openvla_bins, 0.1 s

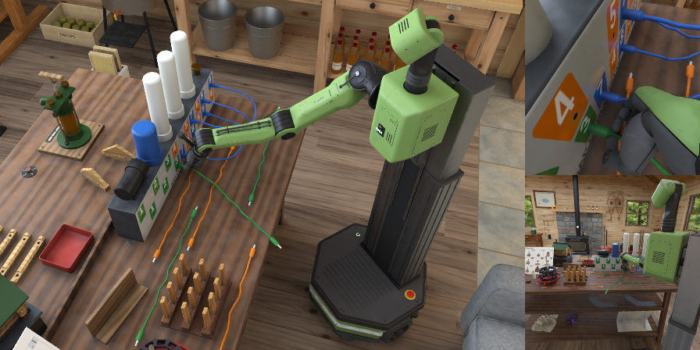R -287 -20 1991, -52 74 42, 23 -36 91, 1, tips 18 35 106, 19 58 107, 7 43 71, -10 41 63. Base. Camera 2345, 0 -65 -76

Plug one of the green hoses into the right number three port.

129 127 127 128 128 128 30 128 129 127 127 130 128 128 128 128 128 128 128 128 128 128
